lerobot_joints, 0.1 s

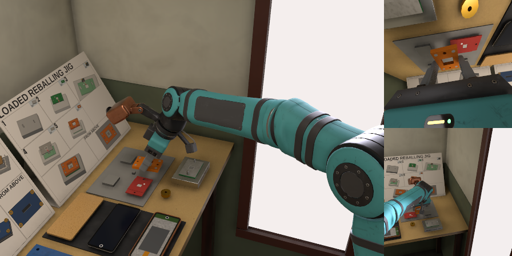R joints 23 17 91 22 53 -51, 853 -259 66, 43 14 -89, -31 95 1, 49. Camera 227 512 800, 45 -72 -53, -85 -53 1
{"j1.pos": 22.7, "j2.pos": 16.8, "j3.pos": 91.2, "j4.pos": 22.2, "j5.pos": 52.8, "j6.pos": -51.0, "grip.pos": 45}

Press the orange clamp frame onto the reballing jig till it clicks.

{"j1.pos": 21.8, "j2.pos": 14.1, "j3.pos": 95.0, "j4.pos": 12.8, "j5.pos": 45.6, "j6.pos": -27.1, "grip.pos": 35}
